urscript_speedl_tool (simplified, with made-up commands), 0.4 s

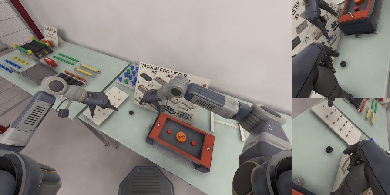R 19 521 337, 0 100 0, -90 0 45, 72, tips 15 -12 123, 15 106 124, 6 44 74, -10 41 66, -22 40 59. L -211 491 289, 0 100 1, -97 1 -24, 72, tips 15 12 123, 15 -106 124, 6 -44 74, -10 -41 66, -21 -39 59. Base. Head 0 52. Camera 675, 0 79 61, 100 0 0

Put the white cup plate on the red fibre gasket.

right: speedl(in_tool([0.000, 0.000, 0.000, 0.00, 0.00, 0.00]), a=5)
right: rq_move(65)
right: set_thumb([0.000, 0.000, 0.000])
right: set_index([0.000, 0.000, 0.000])
right: set_middle([0.000, 0.000, 0.000])
right: set_ring([0.000, 0.000, 0.000])
right: set_little([0.000, 0.000, 0.000])
left: speedl(in_tool([0.000, 0.001, 0.000, 0.01, 0.00, 0.00]), a=5)
left: rq_move(66)
left: set_thumb([0.000, 0.000, 0.000])
left: set_index([0.000, 0.000, 0.000])
left: set_middle([0.000, 0.000, 0.000])
left: set_ring([0.000, 0.000, 0.000])
left: set_little([0.000, 0.000, 0.000])
set_base([0.152, 0.246, 0.046])
set_head([0.00, 0.00])
